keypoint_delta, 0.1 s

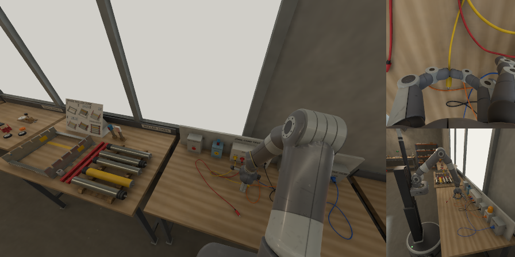R 319 852 476, 4 100 7, 45 -8 89, 0, tips 0 -14 157, 30 106 170, 0 7 160, -30 106 170. Base. Camera 899, 0 64 77, 100 0 0

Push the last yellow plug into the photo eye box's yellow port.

R500501501500499499500499499t500506497i500495503m500490494r500495503 B500500500
